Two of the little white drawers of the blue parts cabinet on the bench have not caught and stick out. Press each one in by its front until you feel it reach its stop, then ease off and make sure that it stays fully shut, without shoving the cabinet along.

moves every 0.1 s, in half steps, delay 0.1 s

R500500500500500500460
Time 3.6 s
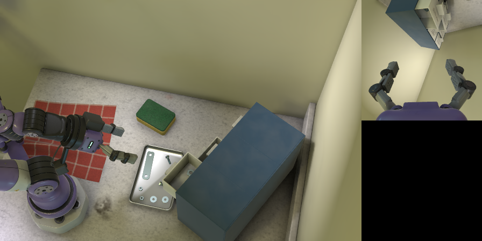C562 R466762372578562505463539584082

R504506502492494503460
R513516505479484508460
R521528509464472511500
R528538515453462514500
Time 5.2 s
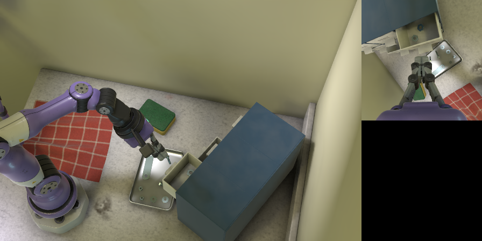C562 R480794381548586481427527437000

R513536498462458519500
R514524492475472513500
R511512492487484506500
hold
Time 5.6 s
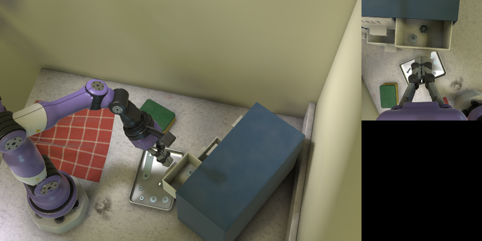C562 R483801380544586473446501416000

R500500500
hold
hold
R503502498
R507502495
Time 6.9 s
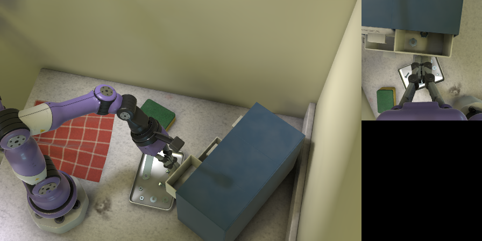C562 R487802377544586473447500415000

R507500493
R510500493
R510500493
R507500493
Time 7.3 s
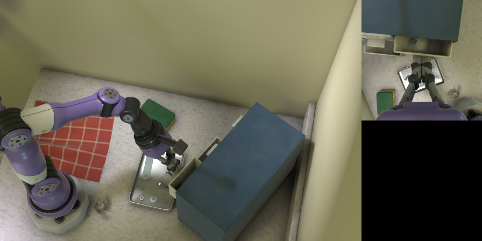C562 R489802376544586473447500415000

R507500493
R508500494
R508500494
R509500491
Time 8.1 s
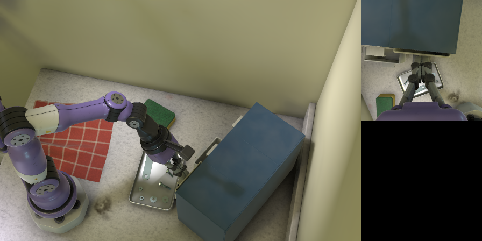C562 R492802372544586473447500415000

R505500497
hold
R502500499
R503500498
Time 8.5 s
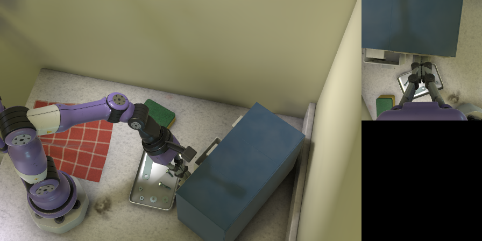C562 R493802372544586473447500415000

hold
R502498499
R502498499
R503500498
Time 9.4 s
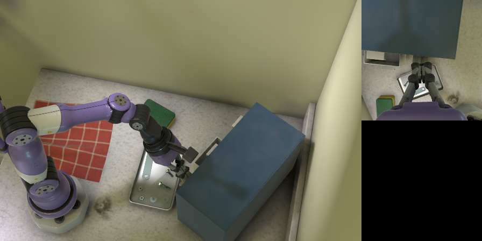C562 R494802371543586473447500415000

hold
hold
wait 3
R497500502
R490500507
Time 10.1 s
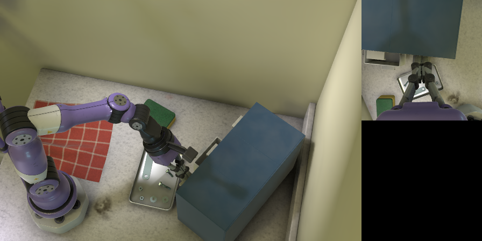C562 R494802371544586473447500415000

R485502513
R483502514
R489500508
hold
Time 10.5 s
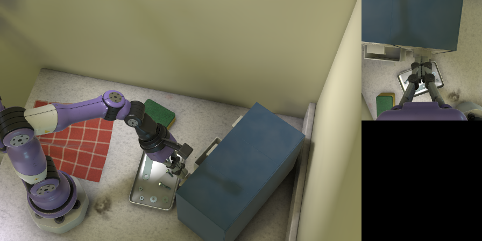C562 R491802374544586473447500415000

hold
hold
R496510522498500497500
R496520547494500492500
R508534566492500489500
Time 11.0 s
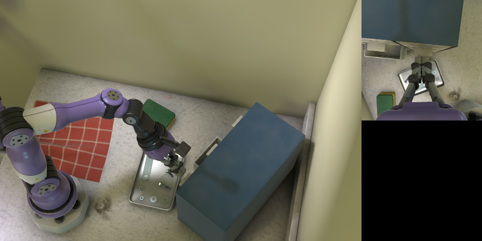C562 R490803376545585472447500415000

R519546578492500486500
R530554580491500484500
R538552571492500486500
R537540545495500489500
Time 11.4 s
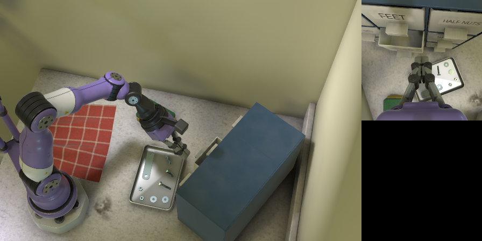C562 R494812392553578466447499415000

R530526518497500492500
R518512504499500496500
hold
hold
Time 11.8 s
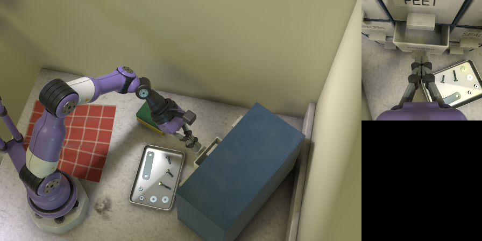C562 R500818398557573463446500416000

R502500499
hold
R503500498
R507500495
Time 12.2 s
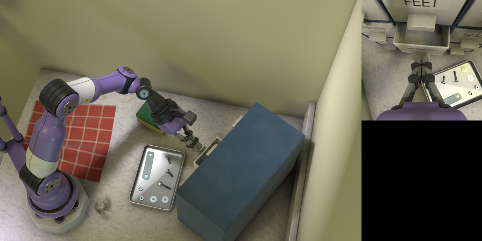C562 R500818398557573463446500416000

R508500494
R508500494
R507500493
R507500493
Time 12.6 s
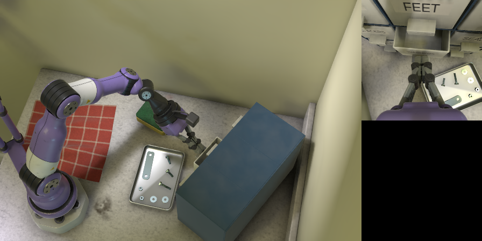C562 R502818397557573463446500416000

R507500493
R508500494
R508500494
R507500493
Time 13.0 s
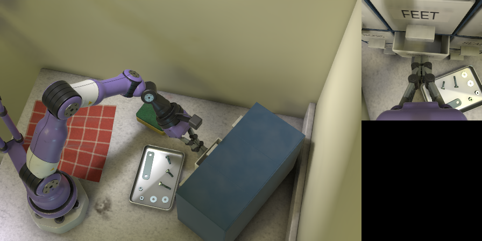C562 R504818395557573463446500416000

R507500493
R508500494
R508500494
R508498494
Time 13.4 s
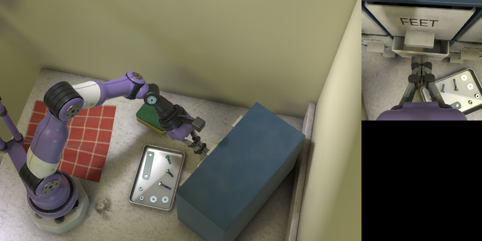C562 R505819394557573463446500416000

R507498493
R507500493
R507500493
R508500494
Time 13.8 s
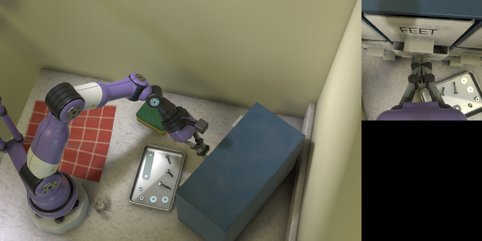C562 R507818392557573463446500416000

R508500494
R508500494
R507500495
R505500497
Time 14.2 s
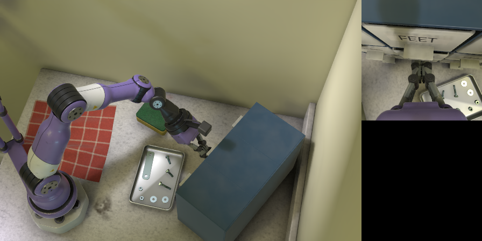C562 R509818391557573463446500416000

hold
R500500497
R502500496
hold
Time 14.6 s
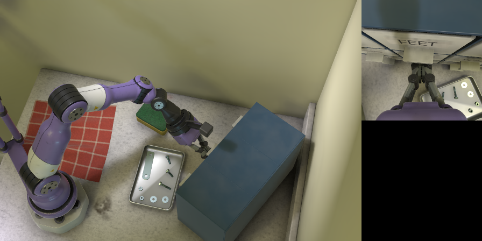C562 R509818390557573463446500416000

R503500498
R505500497
hold
R500500500
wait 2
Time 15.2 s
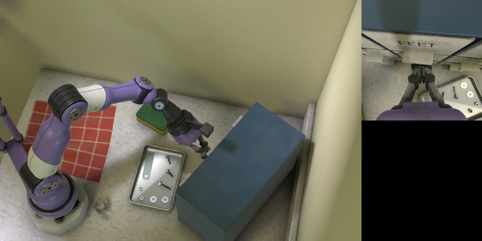C562 R509818390557574464446500416000

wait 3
R497500502
R490500507
R485500513
R483500514
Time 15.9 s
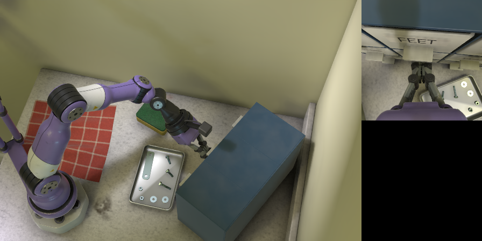C562 R508818391557573463446500416000

R488502511
hold
R500500500
hold
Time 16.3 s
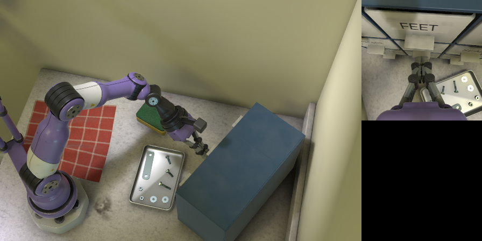C562 R506818393557573463446500416000

R497498502500500500540
R485494513502500503540
R470484526505500507540
R455470540507500510540
R446458548508500514540
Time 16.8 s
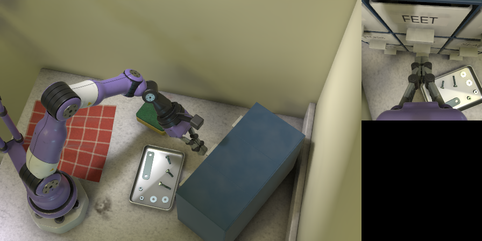C562 R504817395556575464446500416000

R443448551509500516540
R445448547509500516540
R458462535506500513528
R473476524505500507500
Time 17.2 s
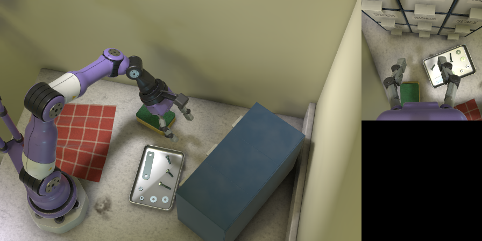C562 R490806406548583470446500416065

R487488512502500503500
hold
hold
hold
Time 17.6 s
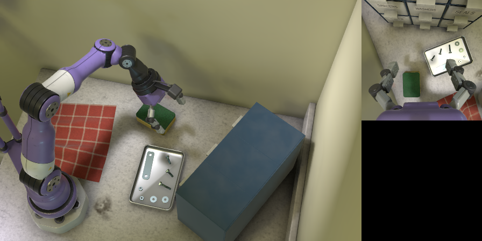C562 R486803410545585472447500415082

hold
hold
hold
hold
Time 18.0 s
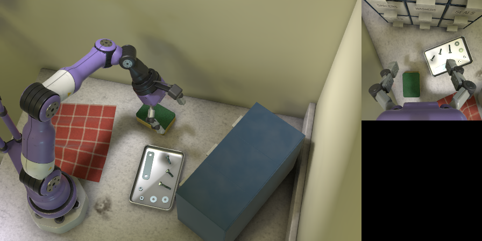C562 R487803410545585472447500416082

hold
hold
hold
hold
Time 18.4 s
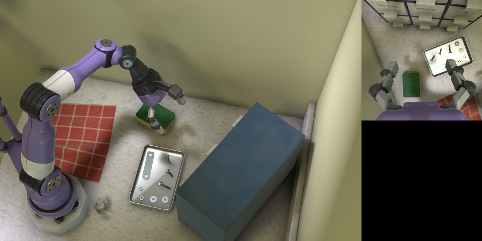C562 R487803410545585472447500416082

done
